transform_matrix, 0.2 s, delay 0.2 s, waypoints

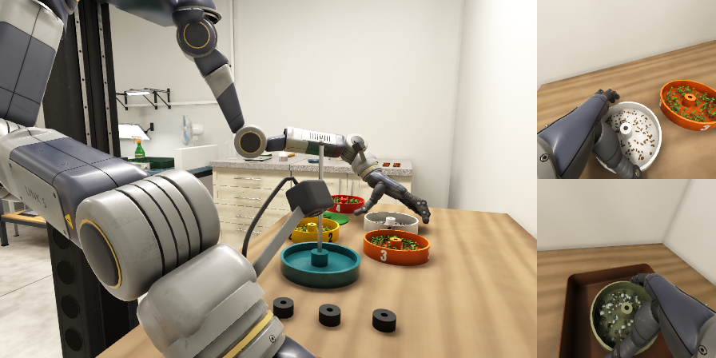R 614 -388 26, 29 37 -88, 79 -61 0, 96, tips 15 -26 115, 22 117 118, 5 116 120, -12 112 119, -28 107 100. L 581 299 24, 0 -47 -88, -100 0 0, 96, tips 15 36 106, 21 -130 107, 4 -131 108, -12 -131 104, -31 -125 83. Base. Camera 605 -563 268, -38 91 -16, 92 38 -1
right matrix: 0.541 0.791 0.287 0.614 0.699 -0.612 0.371 -0.388 0.469 0.000 -0.883 0.026; gripper: 0.096; thumb: 0.015 -0.026 0.115; index: 0.022 0.117 0.118; middle: 0.005 0.116 0.120; ring: -0.012 0.112 0.119; little: -0.028 0.107 0.100
left matrix: 0.002 -1.000 -0.003 0.581 -0.881 0.000 -0.473 0.299 0.473 0.003 -0.881 0.024; gripper: 0.096; thumb: 0.015 0.036 0.106; index: 0.021 -0.130 0.107; middle: 0.004 -0.131 0.108; ring: -0.012 -0.131 0.104; little: -0.031 -0.125 0.083
base: 0.000 0.000 0.000

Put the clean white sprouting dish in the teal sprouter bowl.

right matrix: 0.543 0.790 0.285 0.614 0.697 -0.613 0.372 -0.388 0.469 -0.003 -0.883 0.026; thumb: 0.014 -0.026 0.115; index: 0.022 0.116 0.119; middle: 0.004 0.116 0.120; ring: -0.013 0.112 0.119
left matrix: -0.002 -1.000 0.001 0.581 -0.883 0.001 -0.469 0.299 0.469 -0.002 -0.883 0.021; thumb: 0.015 0.024 0.116; index: 0.021 -0.118 0.117; middle: 0.004 -0.119 0.118; ring: -0.012 -0.119 0.114; little: -0.028 -0.115 0.094
base: 0.000 0.001 0.000
